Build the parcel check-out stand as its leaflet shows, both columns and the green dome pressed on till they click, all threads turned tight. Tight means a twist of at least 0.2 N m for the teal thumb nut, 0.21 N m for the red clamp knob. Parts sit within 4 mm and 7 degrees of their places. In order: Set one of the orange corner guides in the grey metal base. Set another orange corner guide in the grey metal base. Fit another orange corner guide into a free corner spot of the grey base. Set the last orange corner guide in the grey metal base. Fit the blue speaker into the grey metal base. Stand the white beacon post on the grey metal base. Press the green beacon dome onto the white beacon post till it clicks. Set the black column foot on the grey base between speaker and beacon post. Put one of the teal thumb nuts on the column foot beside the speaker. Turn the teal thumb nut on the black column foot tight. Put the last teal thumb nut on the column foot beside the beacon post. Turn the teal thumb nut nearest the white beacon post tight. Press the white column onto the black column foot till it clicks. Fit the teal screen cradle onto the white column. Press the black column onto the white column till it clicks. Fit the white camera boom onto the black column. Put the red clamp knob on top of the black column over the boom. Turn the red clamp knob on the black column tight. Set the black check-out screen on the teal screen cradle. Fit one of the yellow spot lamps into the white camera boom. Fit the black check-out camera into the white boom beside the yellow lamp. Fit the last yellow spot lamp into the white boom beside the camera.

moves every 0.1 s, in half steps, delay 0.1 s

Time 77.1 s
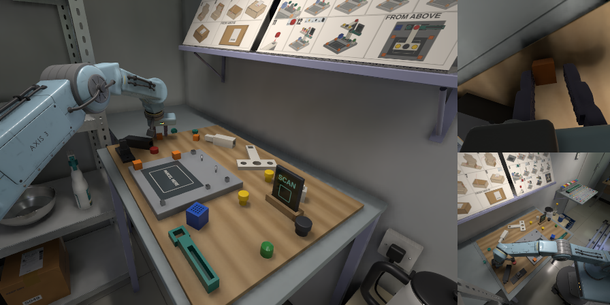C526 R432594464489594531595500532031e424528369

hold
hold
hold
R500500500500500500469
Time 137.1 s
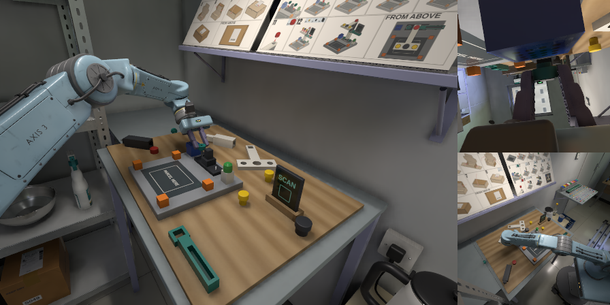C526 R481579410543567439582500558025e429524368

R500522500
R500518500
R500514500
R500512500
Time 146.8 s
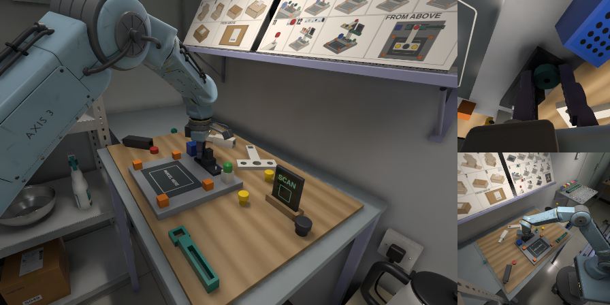C526 R482586409500600499523501597026e457499340

R489500509500612500500e459500522
R492500512500614500500e458502524
R494500513500612500500
R498500514500614500500
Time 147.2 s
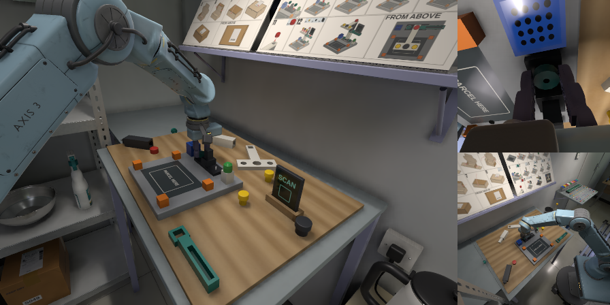C526 R480586411499600499587501549026e450499344

R499500515500616500500
R499500510500580500506
R496500501500490500500
R495500490500414500500
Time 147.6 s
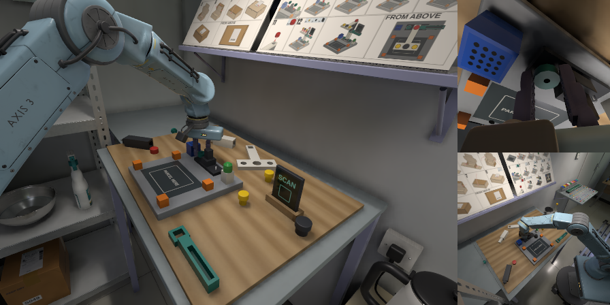C526 R480586413500600499599500487030e444500349

R501500484500388500500
R505498485500386500500
R506500487500388500500
R510500489500388500500
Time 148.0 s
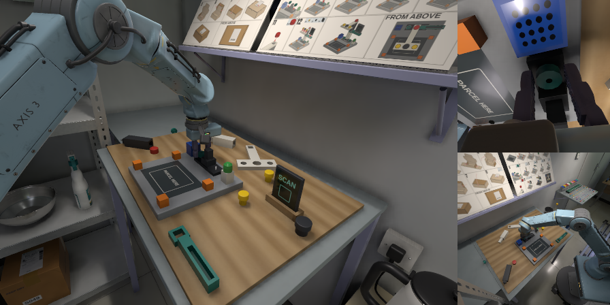C526 R480586410500600499577501563032e450498344

R513500492500390500500
R512500496500402500492
R504500501500474500500
R494500506500560500500
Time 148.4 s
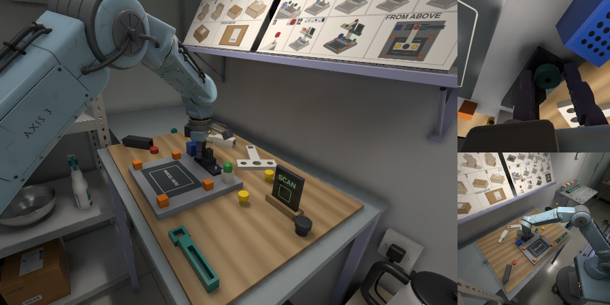C526 R482586409500600499516501599029e457499340

R491500510500604500500
R491500510500614500500
R492500512500616500497
R496500513500614500500
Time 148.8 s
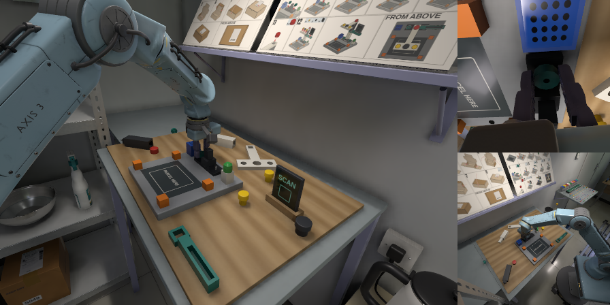C526 R481586410500600499579501562026e452499343

R498500514500616500500
R499500515500616500506
R499500508500558500500
R497500497500464500500
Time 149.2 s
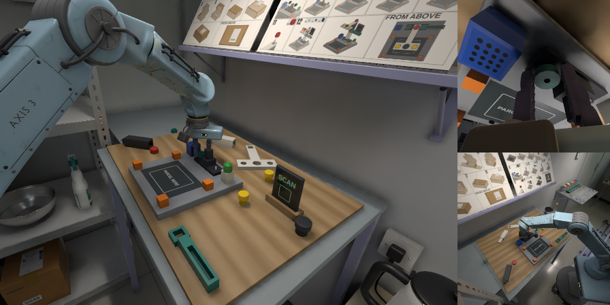C526 R480586413500600499599500485032e445500348

R496500486500402500500e519488481
R501500484502384501500e525488476
R504500487500386500500e531492476
R509500486500386500500e535496478
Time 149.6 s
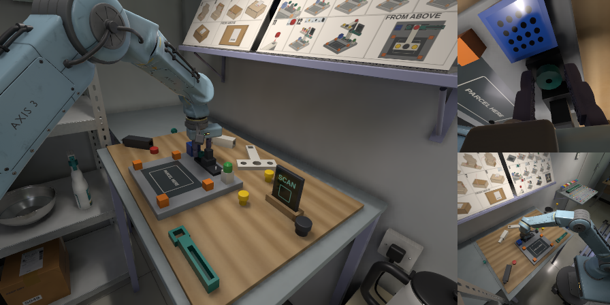C526 R480586411499600499586501551032e448499345

R510500489500386500500
R513500494500390500500
R509500497500418500492
R501500503500504500500
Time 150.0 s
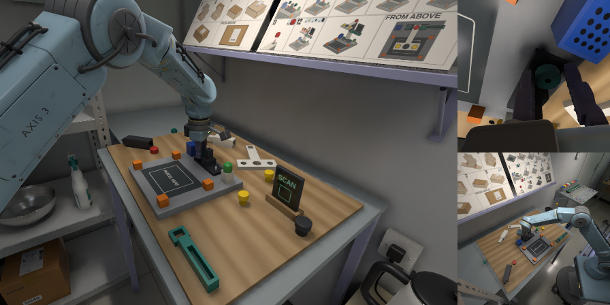C526 R482586409500600499522501598032e455499341

R491500508500578500500
R491500510500610500500
R492500512500614500500
R494500513500616500497
